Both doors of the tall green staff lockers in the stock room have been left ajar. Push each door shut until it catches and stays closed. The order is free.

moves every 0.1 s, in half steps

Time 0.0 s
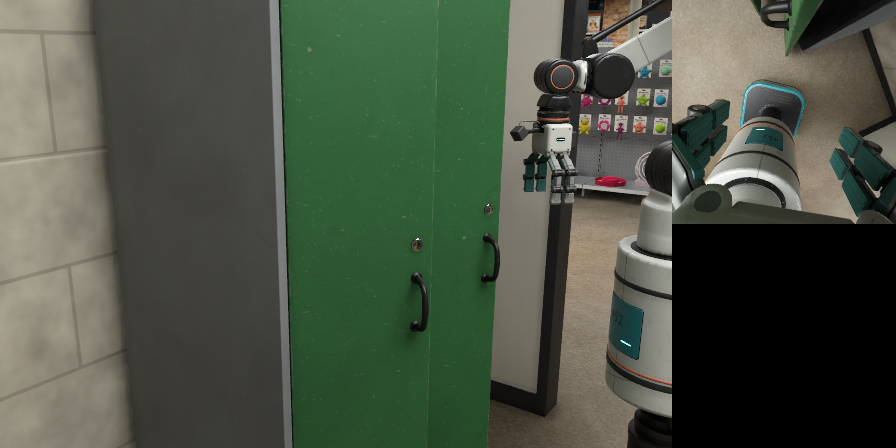C515 R612577591500600500488500599120e720466597

R502498500500500500460
R494500490503502505460
R482502473508504510460
R471502453514508516500
R460498438517510523460
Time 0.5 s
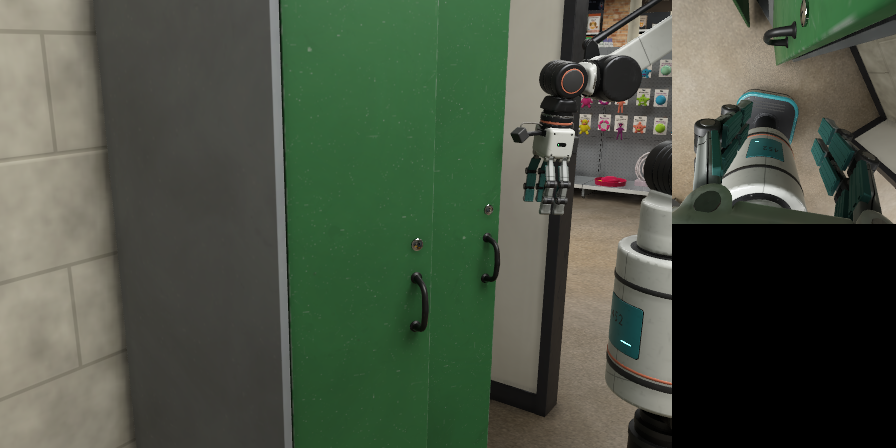C515 R606577583491599509493490599079e717465601

R457492433518512527460
R457482435518512527460
R453472441518514527460
R447464447515516529460
R438454461512518528461
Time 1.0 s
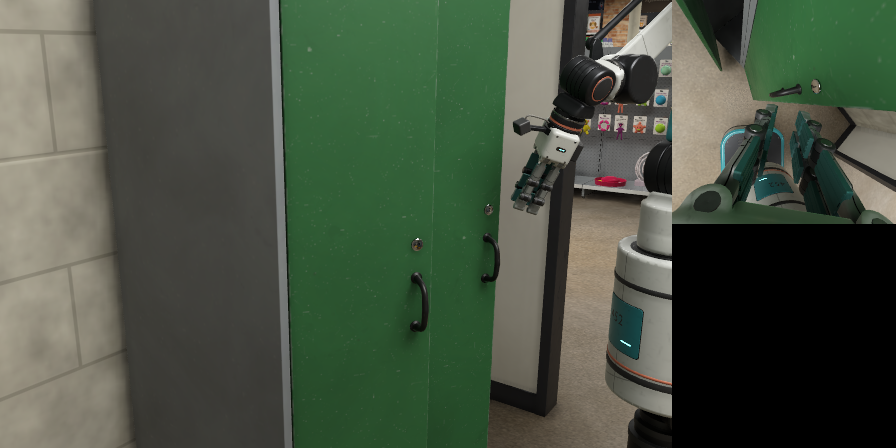C515 R592571566468590529512473596017e703462606

R429446480510520525500
R436454500505518520500
R452470517501514513500
R476484523500508508500
R493492513
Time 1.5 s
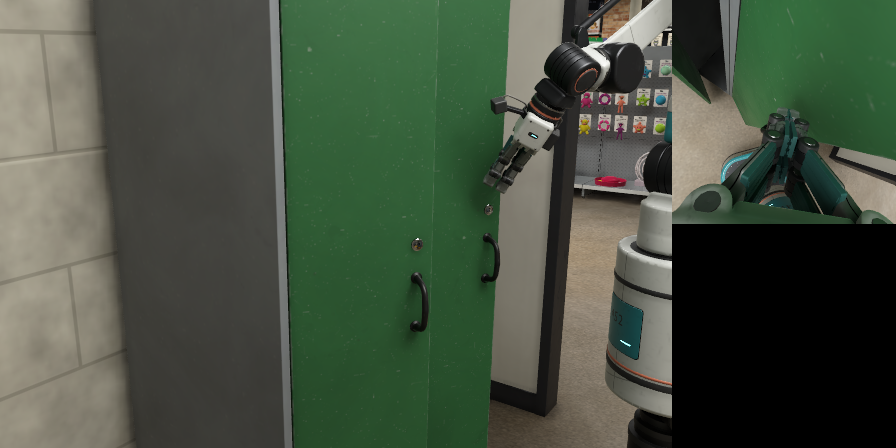C515 R579562567461584537528472592000e696461601

hold
hold
R501498502
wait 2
R503496505
hold
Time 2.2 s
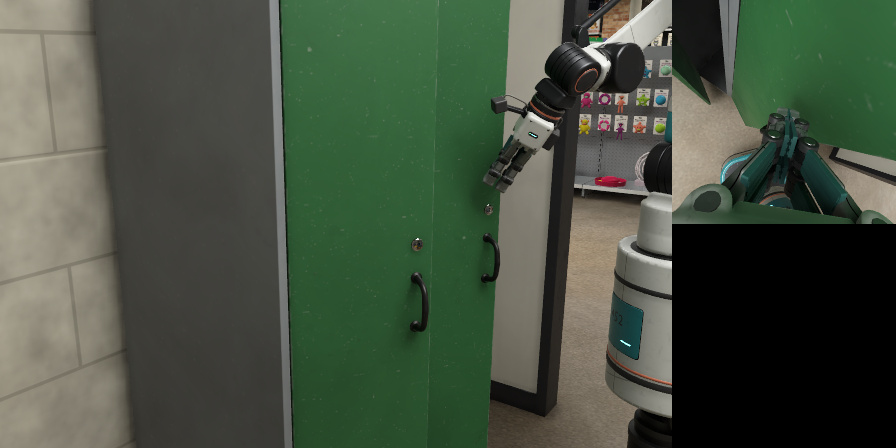C515 R579562567461584537528472592000e696461601

hold
hold
R488496522
R476496546
R475498558
